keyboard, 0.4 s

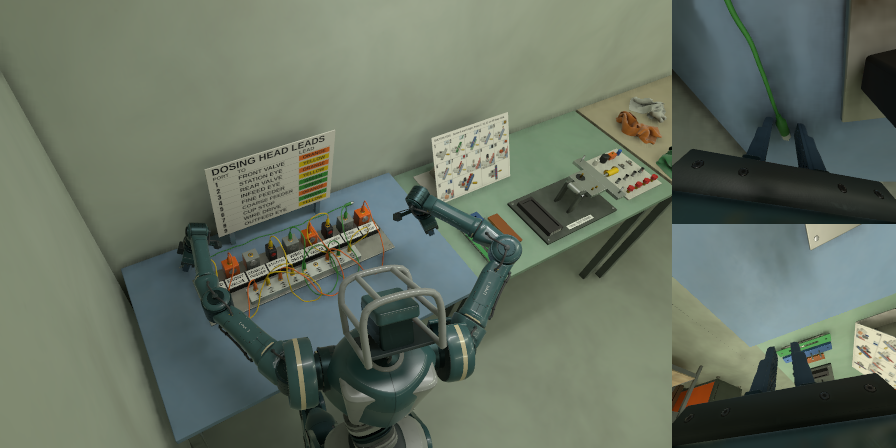R 407 1242 1007, 40 91 14, -31 -1 95, 20. L -447 1437 954, -33 94 1, 2 1 -100, 31. Base. Camera 1451, 5 77 63, 100 -7 0

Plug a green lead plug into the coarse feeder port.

L> x20
